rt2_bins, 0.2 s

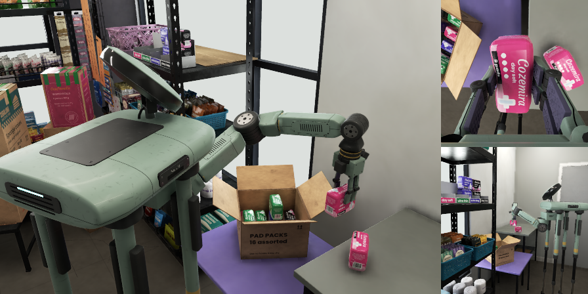R 503 -496 1007, 9 4 -100, -50 -86 -8, 45. Base. Camera -609 -634 1641, 81 43 -40, 47 -88 -2

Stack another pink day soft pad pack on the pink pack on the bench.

0 111 113 129 129 129 157 162 128 128 128
